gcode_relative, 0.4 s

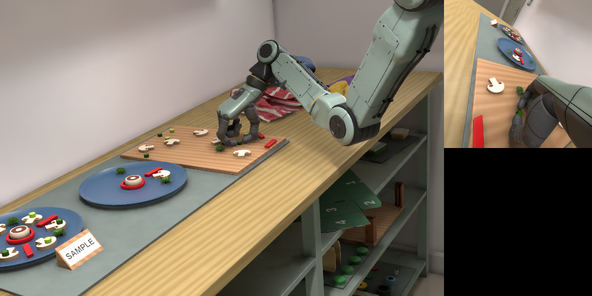R 629 -143 16, 2 2 -100, 63 78 2, 5, tips 22 38 128, 24 73 130, 8 52 89, -13 48 80. Base. Camera -275 1278 627, 53 -78 -34, -84 -53 -10

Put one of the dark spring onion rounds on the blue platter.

G91 G1 X0.0 Y0.0 Z0.0 A0.0 B0.0 C0.0 S0.5
M100 (thumb) 0.0 1.6 0.1
M100 (index) 0.4 -2.4 0.0
